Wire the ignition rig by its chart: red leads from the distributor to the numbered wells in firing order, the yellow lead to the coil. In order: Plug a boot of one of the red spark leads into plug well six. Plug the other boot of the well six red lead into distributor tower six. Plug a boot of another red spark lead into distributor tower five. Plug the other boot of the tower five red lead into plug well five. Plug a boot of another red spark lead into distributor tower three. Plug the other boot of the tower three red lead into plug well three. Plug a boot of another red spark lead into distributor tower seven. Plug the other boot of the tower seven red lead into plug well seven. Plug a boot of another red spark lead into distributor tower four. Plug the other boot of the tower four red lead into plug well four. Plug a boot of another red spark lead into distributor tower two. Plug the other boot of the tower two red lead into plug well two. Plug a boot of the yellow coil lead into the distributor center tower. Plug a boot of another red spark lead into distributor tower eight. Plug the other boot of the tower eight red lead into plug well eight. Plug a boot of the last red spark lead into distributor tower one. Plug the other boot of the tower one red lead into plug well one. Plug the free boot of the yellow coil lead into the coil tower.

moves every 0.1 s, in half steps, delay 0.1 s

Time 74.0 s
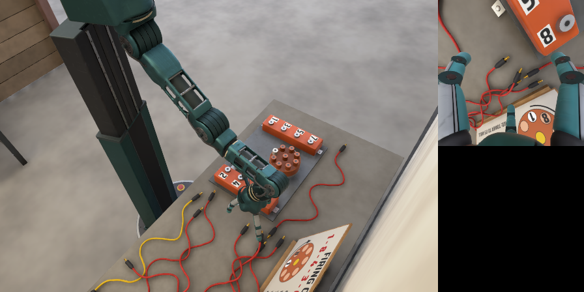C550 R511768393500600500595500469148t500416653i573542653m427542653e482689430

hold
R498500491498494500500t500506500i495497500m505497500
R493500480496482497500t500512500i490494500m510494500
R486500469494470497500t500511500i490494500m510494500
R478498463492462499500t500509500i491495500m509495500
R471496462487454502500t500506500i491495500m509495500
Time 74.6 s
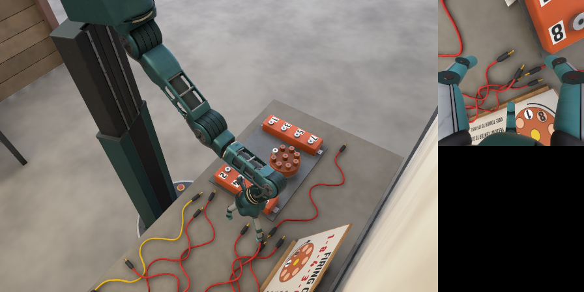C550 R509768388502600497599498484128t500428653i562536653m438536653e480691430

R464494465483450503500t500505500i491495500m509495500
R463490471483452503500t500505500i491495500m509495500
R464488475485456503500t500507500i491495500m509495500
R469488480487464504500t500508500i491495500m509495500
R476492485489472504500t500508500i490494500m510494500
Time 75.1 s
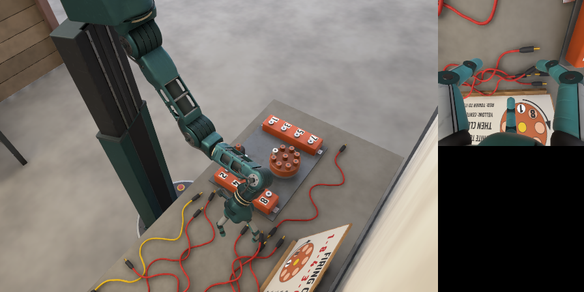C550 R500766379503599486597501526102t500437653i549529653m451529653e470704438

R485494491493484503500t500508500i490494500m510494500
Rt500508500i490494500m510494500
R500500500500498500500t500508500i490494500m510494500
Rt500509500i489494500m511494500
Rt500512500i489494500m511494500
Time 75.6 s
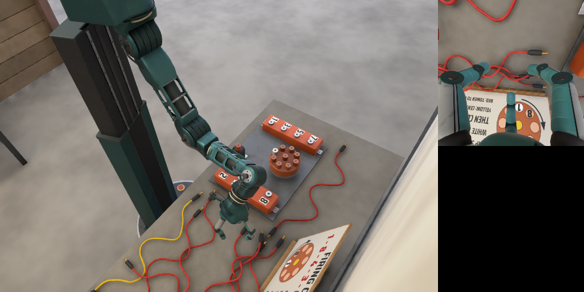C550 R497765377503598483593503536071t500450653i535520653m465520653e466708441

Rt500512500i489493500m511493500
Rt500513500i490494500m510494500
Rt500513499i494497499m506497499
R500500500t500513499i497498499m503498499
R498500498t500507498i490494496m510494496 B500500501
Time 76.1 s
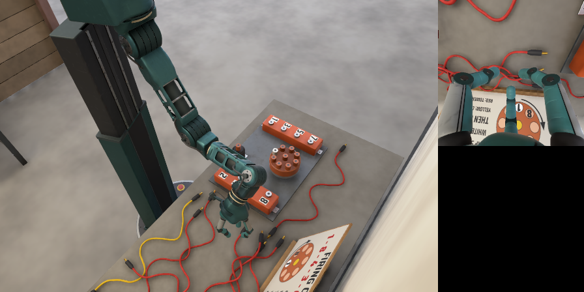C550 R497765377503598483593503536037t500469653i521512653m479512653e466708441

Rt500501500i499500500m501500500 B500500502
R498500500500502500500t500501500i500500501m500500501 B500500503
R498500500t500511497i490494495m510494495 B500500504
R496500497t500500501i502501501m498501501 B500500506
R495500495t500500501 B500500507
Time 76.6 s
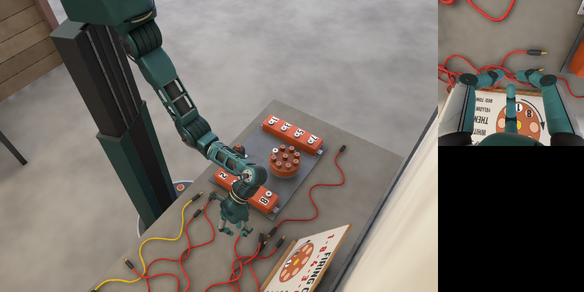C550 R498765378503598483593503536018t500480650i513508650m487508650e466708441

R493500495500502500500 B500500508
R491500494 B500500508
R489500492500504500500 B500500509
R488500490 B500500510
R488500490500504500500 B500500511
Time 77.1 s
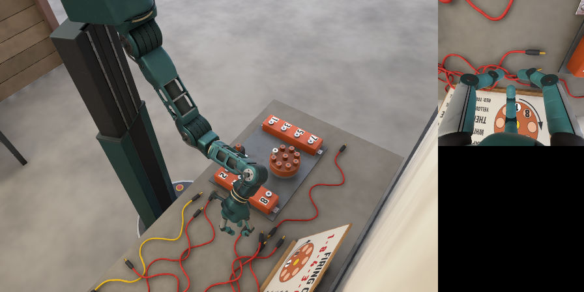C550 R498765378504598483593503537029t500477652i519511653m481511653e466707442

R486500489500504500500 B500500512
R484500489500504500500 B500500513
R484500487500504500500 B500500514
R482500486500506500500 B500500515
R481500484500506500500 B500500516
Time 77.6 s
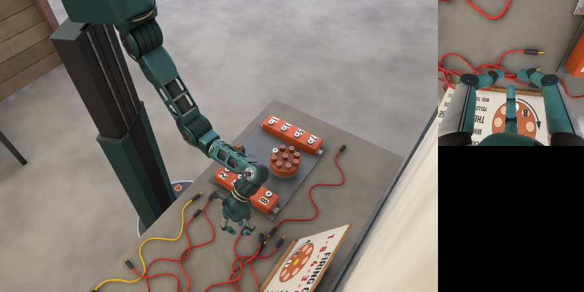C550 R499765379504598483592503538029t500477652i520511653m480511653e467707443

R479500484500506500500 B500500517
R477500481498506500500 B500500518
R477498481498506500500 B500500518
R475500481500506500500 B500500519
R473500479500508500500 B500500520
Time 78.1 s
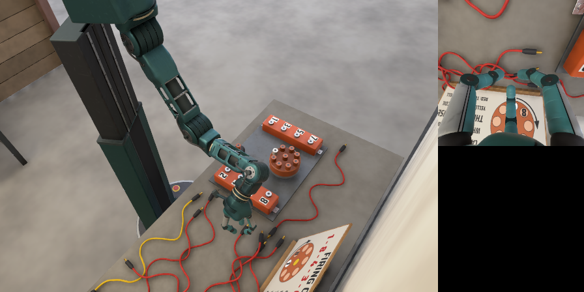C550 R500765380505598482592503539029t500477652i520511653m480511653e467707444

R474500477500508500500 B500500521
R474498477500508502500 B500500521
R472500476500508502500 B500500521
R470500476500508500500 B500500522
R470500474500508500500 B500500523
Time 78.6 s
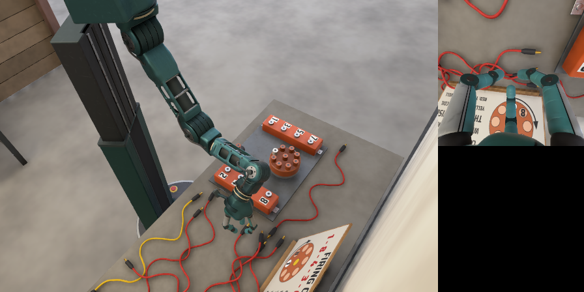C550 R501765380504598482592503539029t500477652i520511653m480511653e468706444

R468498474500508500500 B500500523
R468500474500510500500 B500500524
R466500473500510500500 B500500524
R466500473500510500500 B500500525
R466500473500510500500 B500500525
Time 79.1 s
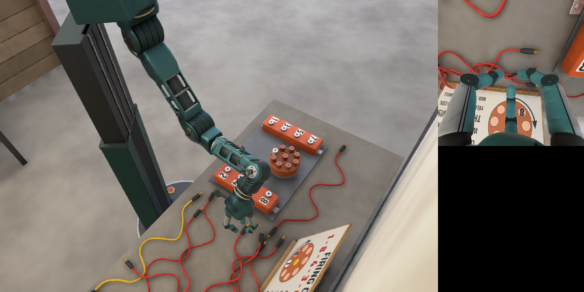C550 R501765381504598483592503539029t500477652i520511653m480511653e469705445

R467500471500510500500 B500500525
R465498471498508500500 B500500525
R463498469498510500500 B500500525
R463500471500510502500 B500500526
R465500471500510502500 B500500526
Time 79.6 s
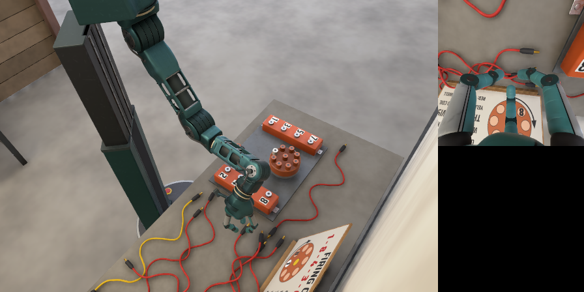C550 R502765381505598482592503540029t500477652i520511653m480511653e469705446

R465500471500510500500 B500500526
R465500471500510500500 B500500526
R463500471500510500500 B500500526
R463500469500510500500 B500500526
R465498469500510500500 B500500526
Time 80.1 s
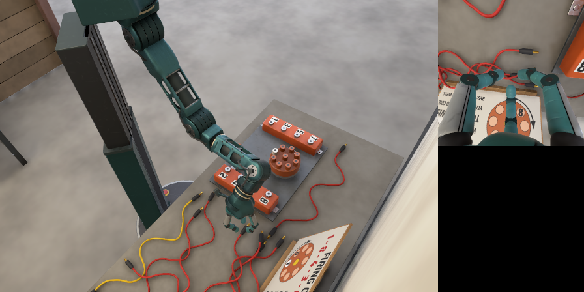C550 R502765382505598483591503540029t500477652i520511653m480511653e470703446

R463500469500510500500 B500500526
R463500469500510500500 B500500526
R463500471498510500500 B500500526
R465500471498512502500 B500500525
R463500471500512502500 B500500525
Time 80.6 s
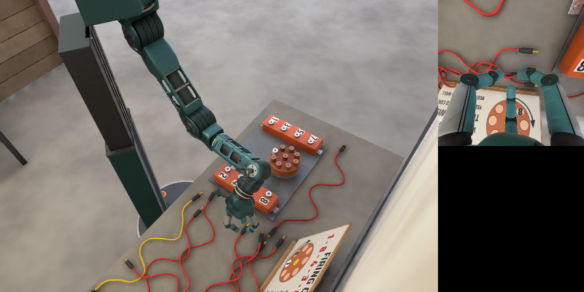C550 R502765382505598482591503540029t500477652i520511653m480511653e471702447

R465498469500510500500 B500500524
R465500471500510500500 B500500524
R465500471500510500500 B500500524
R467500471500508500500 B500500523
R467500471500508500500 B500500523
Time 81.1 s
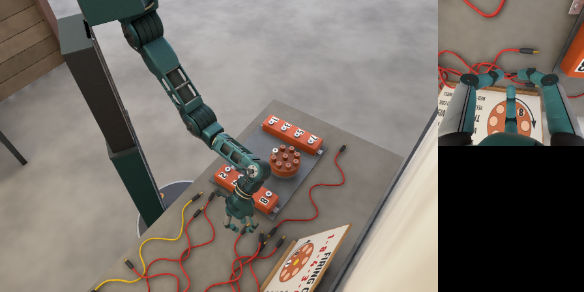C550 R502765381504598482592503540029t500477652i520511653m480511653e471700447

R466498473500510500500 B500500522
R468498474500510500500 B500500522
R468500474500508500500 B500500521
R468500474500508500500 B500500520
R470500476500508500500 B500500519
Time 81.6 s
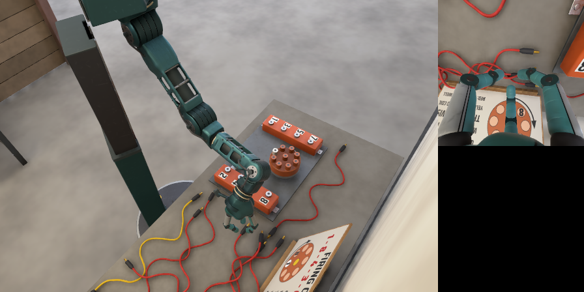C550 R502765381505598483592503540029t500477652i520511653m480511653e471698446

R472500476500508500500 B500500519
R472500476498508502500 B500500518
R473498479498508502500 B500500517
R473500481500508500500 B500500516
R475500479500508500500 B500500516
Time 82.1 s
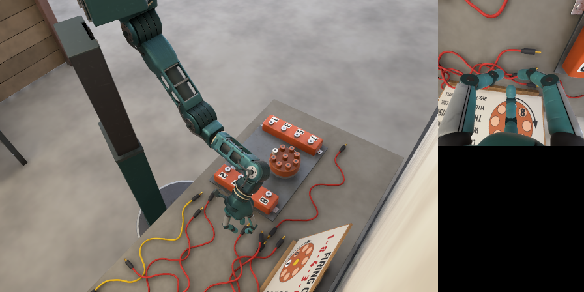C550 R501765380504598482592503539029t500477652i520511653m480511653e472697446

R477500479500506500500 B500500515
R479500482500506500500 B500500514
R479500484500506500500 B500500513
R479498484500506500500 B500500512
R481500484500506500500 B500500511
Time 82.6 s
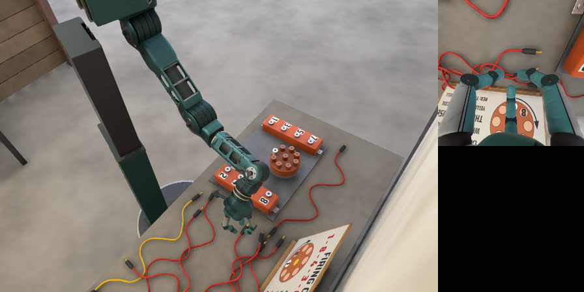C550 R500765380504598482592503539029t500477652i520511653m480511653e472695446

R482500486 B500500510
R484500487500504500500 B500500509
R486500487500504500500 B500500508
R488498490500504500500 B500500507
R487498492 B500500506
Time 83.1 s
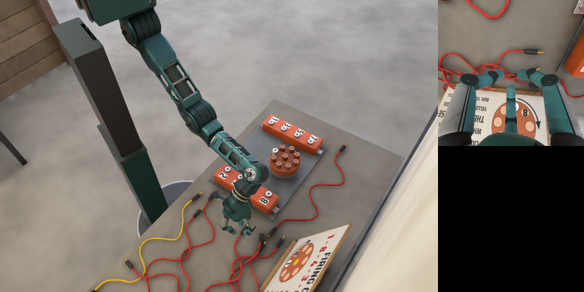C550 R500765379504598482592503538029t500477652i520511653m480511653e472694445

R489500492500502500500 B500500505
R491500492500504500500 B500500504
R493500495
R493500495 B500500501
R493500495500502500500
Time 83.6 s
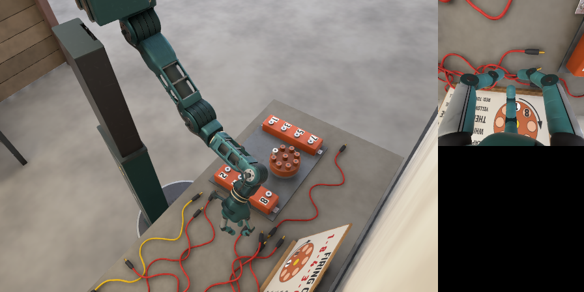C550 R499765379504598483593503537029t500477652i520511653m480511653e471693444

R491500492
R493500495 B502500498
R493500497 B503500497
R494498497 B504500496
R496500499 B505500495
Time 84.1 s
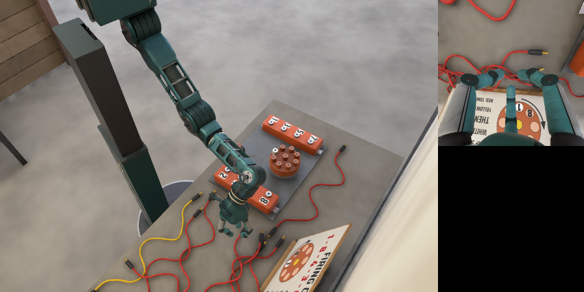C550 R497765377504598482593503536029t500477652i520511653m480511653e471693444

R496500499 B506500493
R496500499500498500500 B507500492
R494500497 B507500491
R496500497500496500500 B509500491
R496500499 B510500490
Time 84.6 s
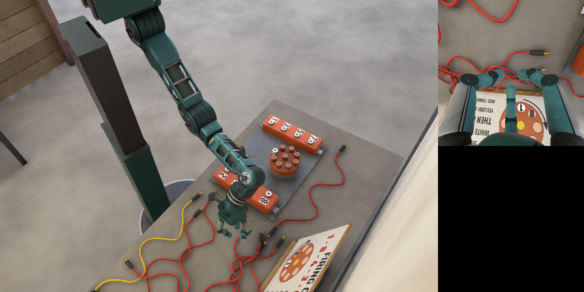C550 R496765376504598482594503534029t500477652i520511653m480511653e472693444

R498500502500496502500 B511500489
R498500500500496502500 B511500488
R496500499500496500500 B512500487
R494500499500496498500 B513500486
R496500499500494500500 B514500485
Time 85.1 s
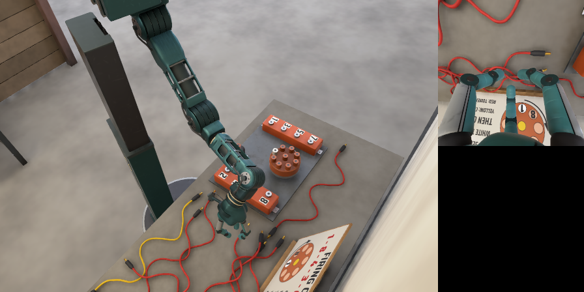C550 R495765376503598482594503534029t500477652i520511653m480511653e474695446

R496500499500494500500 B514500485
R498498500498494500500 B515500484
R498500502500494500500 B516500484
R498500502500494500500 B516500483
R496500501500494500500 B516500483
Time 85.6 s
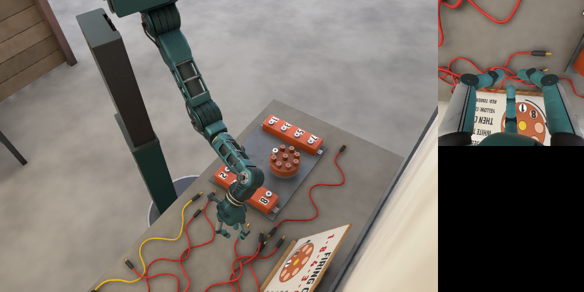C550 R495765376503598482594503534029t500477652i520511653m480511653e477697448

R496500501500494500500 B517500482
R496500501500494500500 B517500482
R498500502500492500500 B517500481
R498500502500492500500 B518500481
R498500502500492500500 B518500481
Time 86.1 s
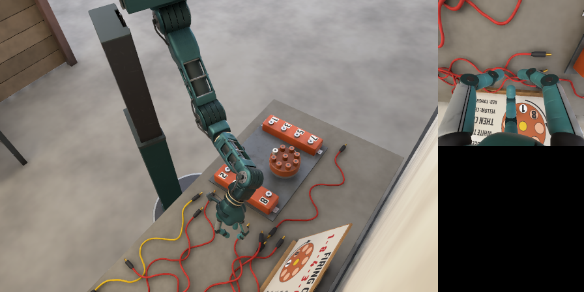C550 R494765376503598482594503534029t500477652i520511653m480511653e480699451

R500500502500494500500 B518500481
R500500502500494500500 B518500481
R498500502500492500500 B518500481
R498500502500492500500 B518499481
R500500502500492500500 B517499481
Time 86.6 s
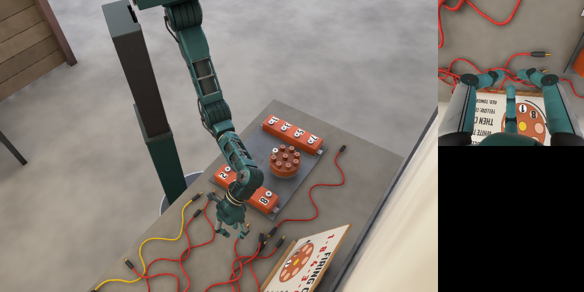C550 R494765377503598483594503533029t500477652i520511653m480511653e485701453

R500500500498492500500 B517500483
R502500502500492500500 B517500484
R503500505500492500500 B517500483
R502500502500494500500 B516500482
R500500502500494500500 B515500484
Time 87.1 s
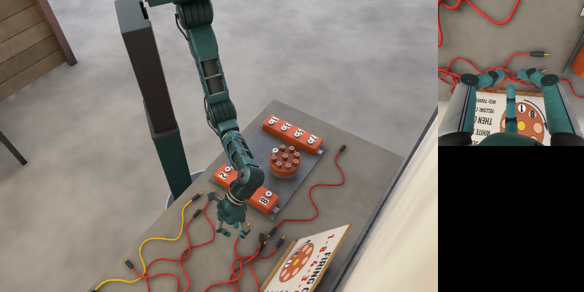C550 R495765377503598482594503534029t500477652i520511653m480511653e489703456

R500498500500494500500 B515500485
R500500502500494500500 B514500485
R502500502500494500500 B514500485
R501500504500494500500 B513500486
R504500503500494500500 B512500488
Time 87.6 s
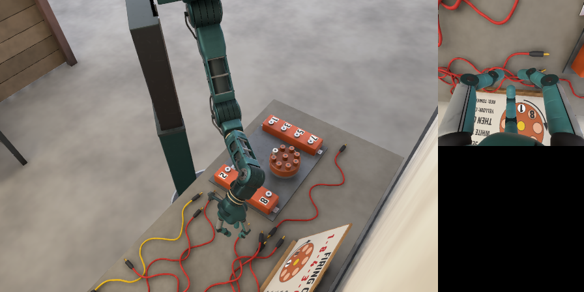C550 R496765377503598482594503534029t500477652i520511653m480511653e493704457

R504500503500494500500 B511500489
R502500502500494500500 B510500489
R502500502500496500500 B510500490
R502500500500496500500 B509500491
R504500501500496500500 B508500492
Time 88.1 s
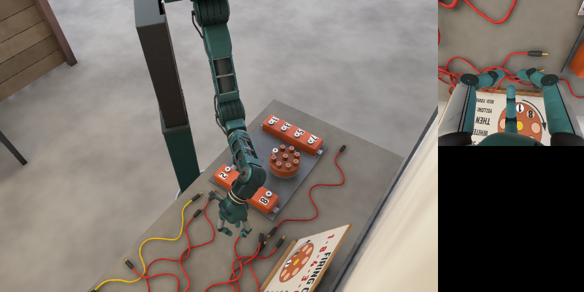C550 R497765378503598482594503534029t500477652i520511653m480511653e497705458

R504500503500496500500 B506500493
R504500503 B505500495
R504500503500496500500 B505500496
R504500501 B504500497
R506500501 B502500497
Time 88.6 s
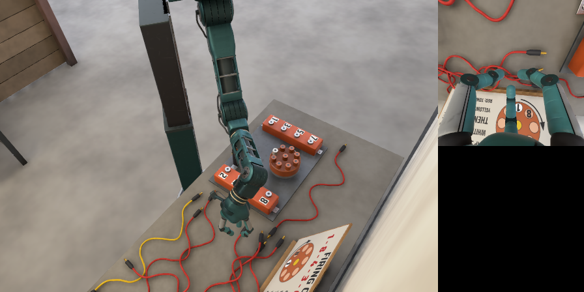C550 R498765378503598483593503536029t500477652i520511653m480511653e499706459

hold
R504500501500498500500
R504500503
hold
hold
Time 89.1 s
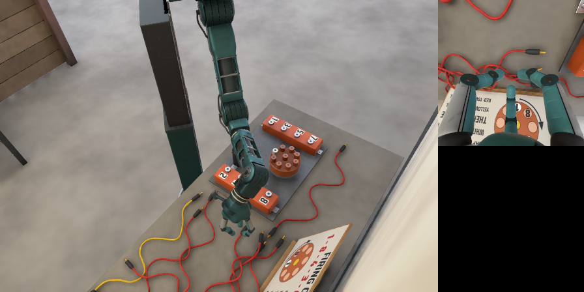C550 R499765378503598483593503536029t500477652i520511653m480511653e500706459

hold
hold
hold
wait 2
Re500510500
R500498500e500516500
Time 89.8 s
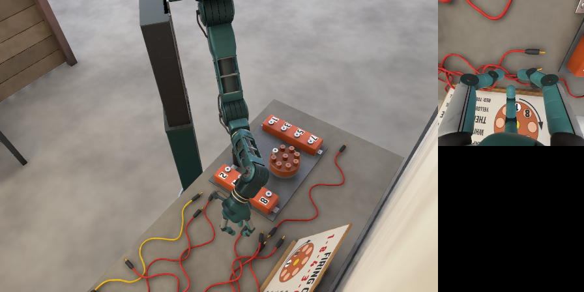C550 R499765378503598483593503536029t500477652i520511653m480511653e500706459

Re500520500
Re500522500
Re500528500
Re500530498
Re501532496
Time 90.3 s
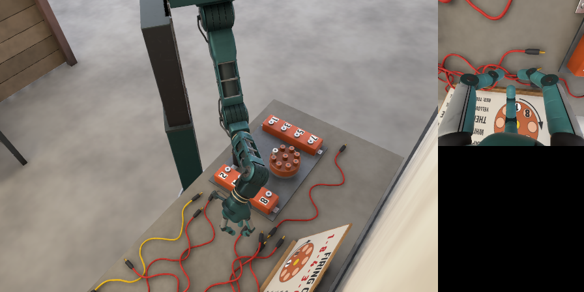C550 R499765378503598482593503536029t500477652i520511653m480511653e500711459

Re501534496
Re501536494
Re501536494
Re501536492
Re502536490
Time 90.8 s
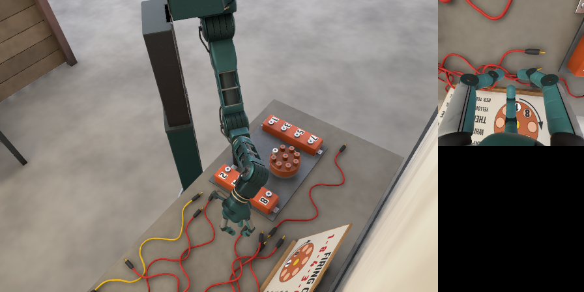C550 R499765378503598482593503536029t500477652i520511653m480511653e500721459

Re502536490
Re502534488
Re502532488
Re502532488
Re503532486
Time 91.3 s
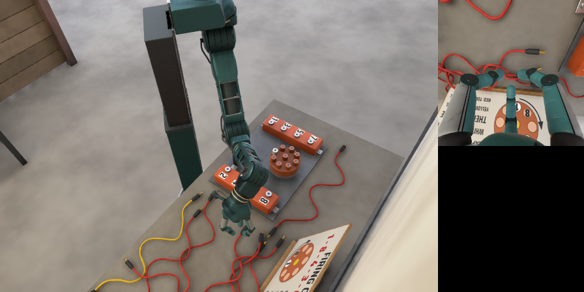C550 R499765378503598482593503536029t500477652i520511653m480511653e501730456

Re503532486
Re503530486
Re503528486
R500500500e503526486
Re502522488
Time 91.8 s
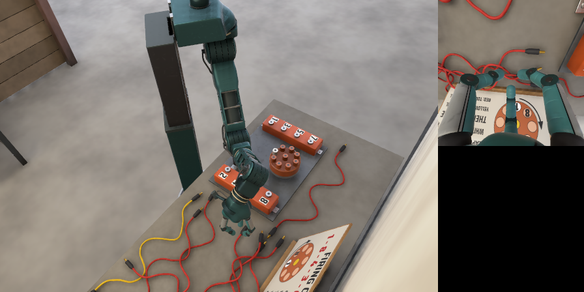C550 R499765378503598482593503536029t500477652i520511653m480511653e501738453

Re502516490
Re501512492
R500502500
Re501508496
hold
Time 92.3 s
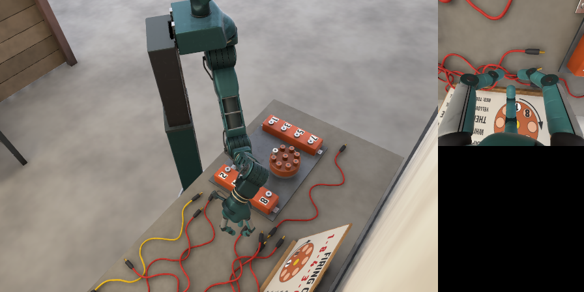C550 R499765378503598483593503536029t500477652i520511653m480511653e502742450

hold
hold
hold
R526506505500500510500
R553512510500500522500
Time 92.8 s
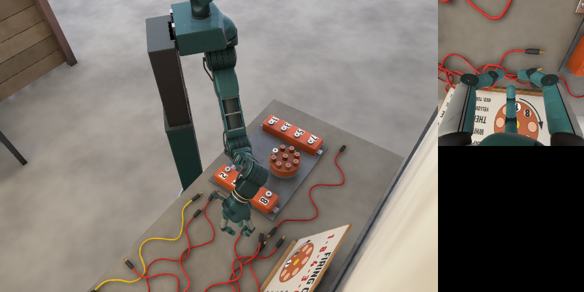C550 R499765378503598483593503536029t500477652i520511653m480511653e502743450

R581518515498500532500
R596522520495500540500
R609524529493498546500
R611526535491494549500
R600526539489492547500
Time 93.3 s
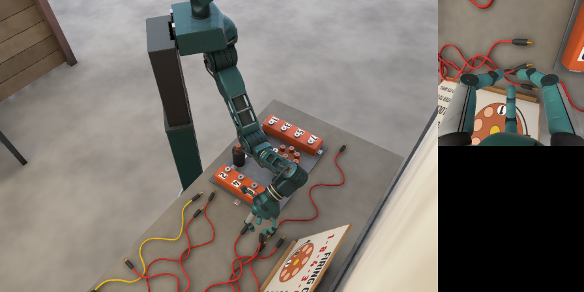C550 R519769383474594480588532536029t500477652i520511653m480511653e519742455

R586524541490492541500
R566522539492492533500
R547520531491494525500
R527514519495496515500
R512506510499498508500
